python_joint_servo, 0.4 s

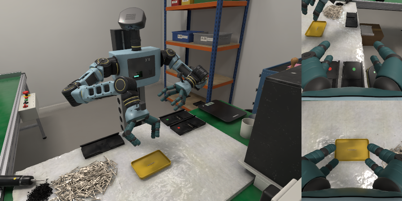R joints 69 51 -56 95 -126 75 -53, 646 -280 96, 64 1 -76, 0 -100 0, 60, tips 19 -38 120, 19 38 120, -19 38 120, -19 -38 120. L joints 51 23 -40 99 92 -72 55, 474 -60 124, -3 -88 -47, -100 1 5, 92, tips 19 54 131, 19 -54 131, -19 -54 131, -19 54 131. Torso joints 507. Camera 1089 -515 493, -78 46 -43, 52 85 -4
right.servo_j([1.200, 0.898, -0.984, 1.652, -2.200, 1.301, -0.926])
right.gripper.move(0.060)
right.move_thumb(0.019, -0.038, 0.120)
right.move_index(0.019, 0.038, 0.120)
right.move_middle(-0.019, 0.038, 0.120)
right.move_ring(-0.019, -0.038, 0.120)
left.servo_j([0.884, 0.394, -0.703, 1.721, 1.612, -1.253, 0.964])
left.gripper.move(0.092)
left.move_thumb(0.019, 0.054, 0.131)
left.move_index(0.019, -0.054, 0.131)
left.move_middle(-0.019, -0.054, 0.131)
left.move_ring(-0.019, 0.054, 0.131)
torso.move(0.507)

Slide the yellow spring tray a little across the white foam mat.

right.servo_j([1.215, 0.896, -0.983, 1.649, -2.192, 1.315, -0.930])
right.move_thumb(0.019, -0.038, 0.121)
right.move_index(0.019, 0.039, 0.120)
right.move_middle(-0.019, 0.039, 0.120)
left.servo_j([0.896, 0.394, -0.699, 1.724, 1.617, -1.259, 0.977])
torso.move(0.467)
